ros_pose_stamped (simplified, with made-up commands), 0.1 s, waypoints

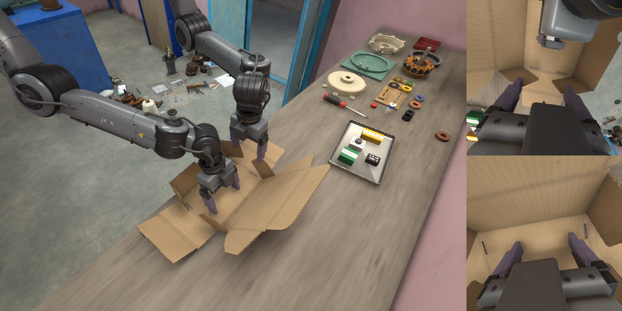R 580 -22 798, 28 2 -96, 7 -100 0, 94. L 549 114 875, 5 1 -100, -100 -6 -5, 85. Base. Camera 827 -270 1409, -42 48 -77, 74 68 2
right_pose: {position: {x: 0.5798, y: -0.0221, z: 0.7980}, orientation: {x: -0.989, y: -0.033, z: -0.141, w: 0.004}}
right_gripper: {position: 0.0937}
left_pose: {position: {x: 0.5489, y: 0.1139, z: 0.8749}, orientation: {x: -0.728, y: 0.685, z: -0.017, w: 0.020}}
left_gripper: {position: 0.0848}
base: {forward: 0.0000, left: 0.0000, turn_left: 0.000}

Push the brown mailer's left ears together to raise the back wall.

right_pose: {position: {x: 0.5754, y: -0.0211, z: 0.7860}, orientation: {x: -0.990, y: -0.033, z: -0.139, w: 0.007}}
right_gripper: {position: 0.0940}
left_pose: {position: {x: 0.5444, y: 0.1070, z: 0.8589}, orientation: {x: -0.729, y: 0.685, z: -0.005, w: 0.006}}
left_gripper: {position: 0.0448}
base: {forward: 0.0002, left: 0.0001, turn_left: 0.000}
